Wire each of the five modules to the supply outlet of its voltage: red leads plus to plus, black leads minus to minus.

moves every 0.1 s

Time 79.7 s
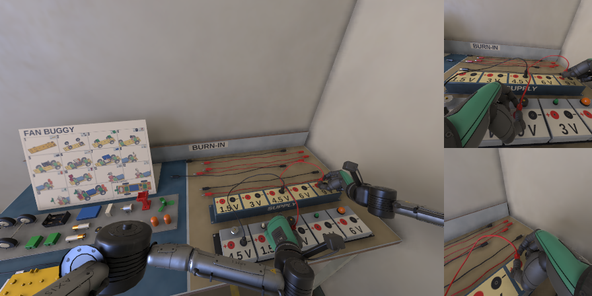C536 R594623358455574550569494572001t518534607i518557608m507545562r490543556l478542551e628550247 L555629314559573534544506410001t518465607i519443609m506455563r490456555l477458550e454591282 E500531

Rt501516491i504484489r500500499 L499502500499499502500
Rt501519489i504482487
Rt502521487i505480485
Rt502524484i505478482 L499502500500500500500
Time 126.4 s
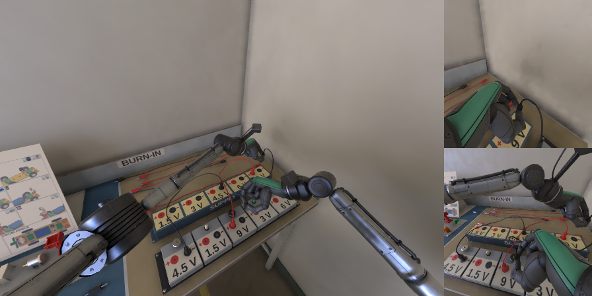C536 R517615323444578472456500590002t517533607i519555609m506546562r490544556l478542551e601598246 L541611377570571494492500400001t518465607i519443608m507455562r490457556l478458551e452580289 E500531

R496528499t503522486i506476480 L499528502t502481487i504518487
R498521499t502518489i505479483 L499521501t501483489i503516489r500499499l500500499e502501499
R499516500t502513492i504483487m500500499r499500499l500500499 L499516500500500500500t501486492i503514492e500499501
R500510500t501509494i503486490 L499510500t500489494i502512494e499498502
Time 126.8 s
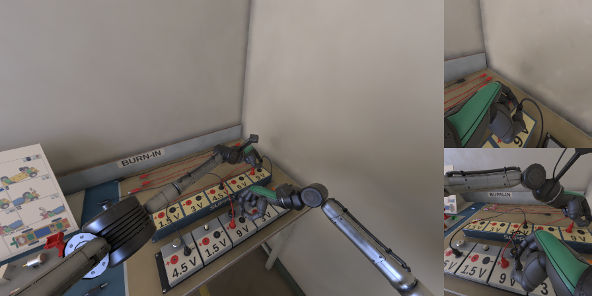C536 R516623323443577472457500590002t517533607i518555609m506546562r490544555l477542550e600601244 L541619378570571494492500400001t518465607i518443608m507455562r490456555l478458550e453582288 E500531

R500505500l501500500 L500505500e499498501
R500502500 L500502500e499498501
hold
hold
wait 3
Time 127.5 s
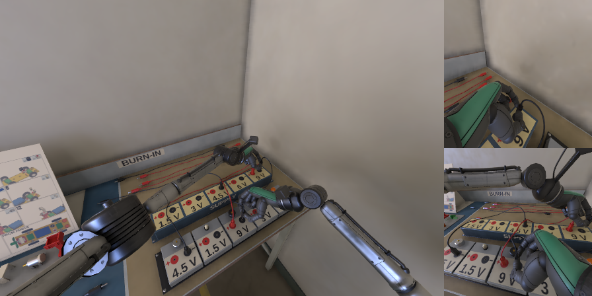C536 R516624323443578473457500590002t517533607i518555609m506546562r489544555l478542550e599601244 L541620378570571494492500400001t518465607i520443609m507455562r490456555l478458550e453581289 E500531

hold
R500503500504500501500 L500503500500500497500
R500506500506500501500 L500506501499500495500
R500507500505500500500 L499507501
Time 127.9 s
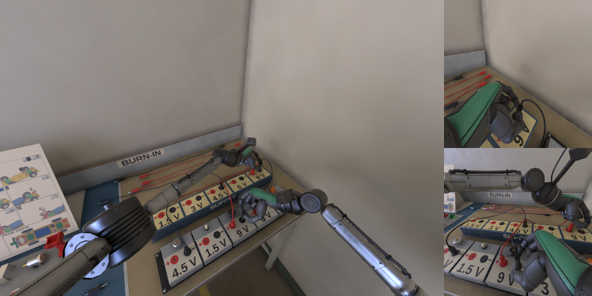C536 R516626323442578476457495590002t517533607i518555609m506546562r489544555l478542550e599601242 L541622378573568494492499400001t518465607i520443609m507455562r490456555l478458550e454582288 E500531

R500505500 L500504500
R500505500 L500504499
R500504500 L500504499e500498501
R500503500 L500504500e499496502
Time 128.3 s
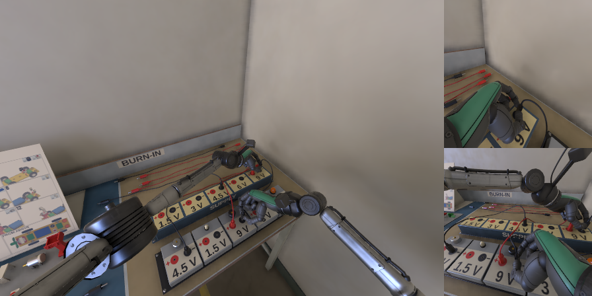C536 R516628323443579477457495590002t517533607i518555609m506546562r489544555l478542550e599602241 L541624378573568494492499400001t518465607i520443609m507455562r490456555l478458550e454582288 E500531

R500503499 L500503501e499496502
L500502500
R500501500
Rt501512493i504484488m500499501r500500501 Lt501486492i501514491l501500501
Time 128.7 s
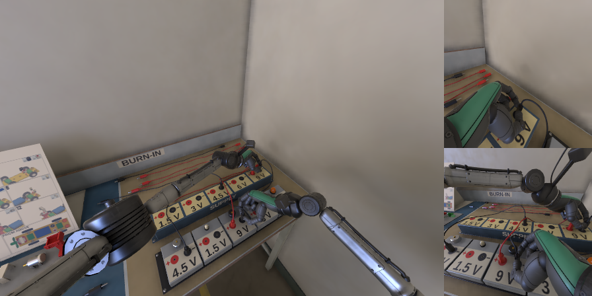C536 R516628323443579477457494590002t517533607i518555609m506546562r489544555l478542550e599602241 L541624378573568494492499400001t518465607i520444609m507455562r490456555l478458550e454581289 E500531

Rt501514492i504482486 Lt501488494i501512493
Rt501517490i505480484m500500501 Lt501486492i501514491
Rt501519488i505479482 Lt502484491i502516490
Rt502521487i505477481 Lt502481489i503518488
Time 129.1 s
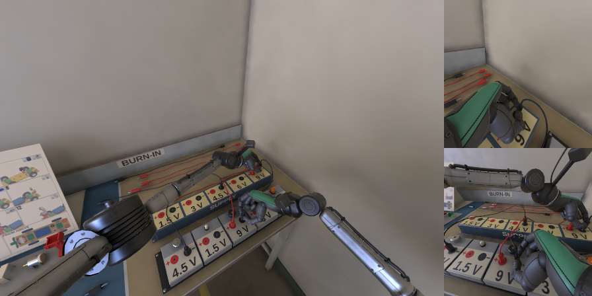C536 R516628323443579477457495590002t517533607i519555609m506545563r490544556l478542551e599602241 L541624378573568494492499400001t518465607i518443609m507455562r490456555l478458551e454581289 E500531

Rt502522486i506476479 Lt503478486i504520485
R500501500 L500501500500500499500t503476484i505522483
R500502500501500500500 L500502500
R500503499 L500504500
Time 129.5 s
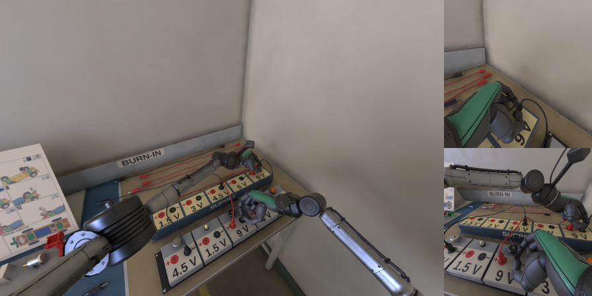C536 R516628323443579478457494590002t517533607i519555609m506545563r490544556l478542551e599602241 L541624378574567494492500400001t518465607i519443609m507455562r490456555l478458551e454581289 E500531

R500505499501500500500i505477480 L500506500
R500507500 L500507500
R500509500 L500508499e500500500
R500509500501500501500 L500509499501500500500e500499501
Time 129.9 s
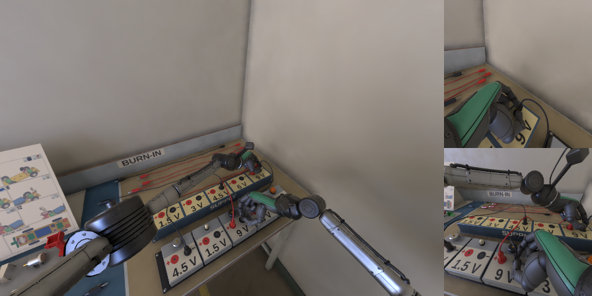C536 R516630324442579479457493590002t517533607i519555609m506545563r490544556l478542551e599602241 L541625378574567494492500400001t518465607i519443609m507455562r490456555l478458551e454581289 E500531

R500510500 L500511500e500499500
R500511499 L500512500e501500500
R500512499 L500512500500500500500e501500500
R500512499 L500511500e501500500
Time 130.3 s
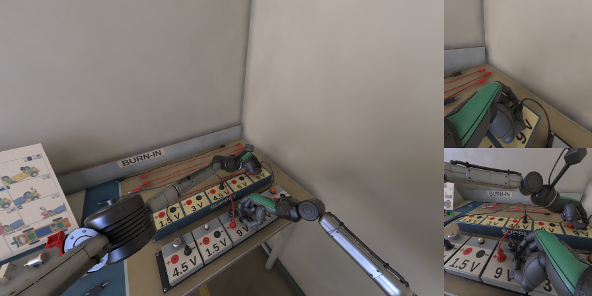C536 R516632324442579480457491590002t518533607i519555609m506545563r490544556l478542551e599603240 L541627379575566495492502400001t518465607i519443609m507455562r490456555l478458551e454580290 E500531

R500508499500500500500 L499512500500500501500e502500500
hold
R501506500
hold
hold
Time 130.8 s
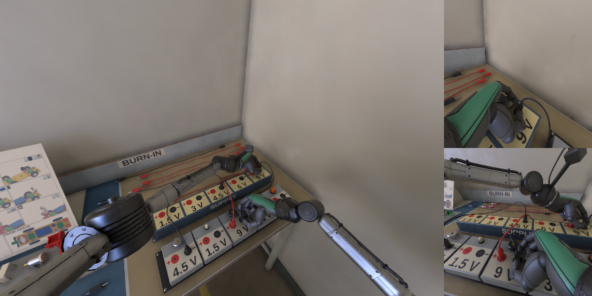C536 R516633324441579480457491590002t518533607i519555609m506545563r490544556l478542551e599603240 L541627379575566496492503400001t519465606i519443609m507455562r490456555l478458551e454580290 E500531

L500506500
L500501500
L500499500
hold
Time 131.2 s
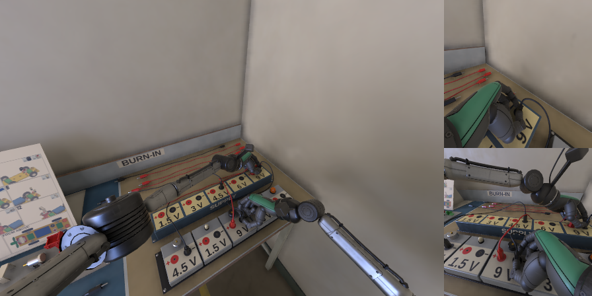C536 R516633323441579480457491590002t518533607i519555609m506545563r490544556l478542551e598603239 L541626378574567495492502400001t518465607i519443609m507455562r490456555l478458551e453580290 E500531

hold
Lt502478485i504521484
Lt502481488i504518487
Lt502479487i504520486
Rt500517490i503481487 Lt501483490i503517489m500500499l500500499
R500503499t500506497i501493496 Lt501485492i503515491
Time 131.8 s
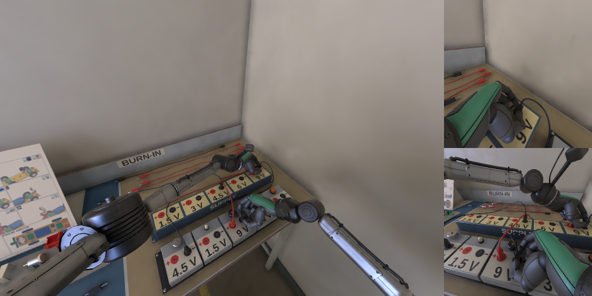C536 R516633323441579480457491590002t518533607i519555609m506545563r490544556l478542551e598603239 L541626378574567495492502400001t518465607i519443609m507455562r490456555l478458550e453580290 E500531

R500502499t500499500i500501500 Lt501488493i502513492
R500500499t500498500 Lm500500501
R500499499t500497500i500502500 Ll500500501
Rt500497500i500502500 Lt500485492i499514491
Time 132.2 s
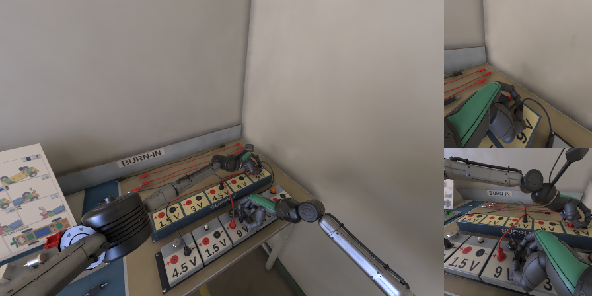C536 R516633323442579480457492590006t519531607i519557609m506545563r490544556l478542551e599603239 L541627378574567495492501400001t519465607i523444609m507455562r490456555l478458550e453580290 E500531

R500498500t500495500i499507500m500499502r500499501l500499501 Lt501483490i499515489
R500498500t499493500i498513499m500499505r500500503l501497503 Lt501481488i500518487
R500498500t499496499i498509499m500498507r500499504l501497504 Lt502485491i502515490m500500499l501500500
Rt499500499i499504499m500499507r500498507l501499505 Lt502488493i502512492
